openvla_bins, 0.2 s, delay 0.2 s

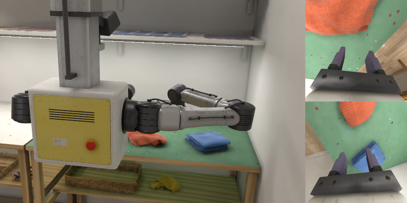R 118 108 1507, 1 85 52, 15 -52 84, 50. L -132 120 1556, -3 96 29, 13 29 -95, 55. Base. Camera 1456, 3 -96 -29

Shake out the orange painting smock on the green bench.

128 128 128 128 128 128 137 140 144 130 129 118 125 142 128 128 128
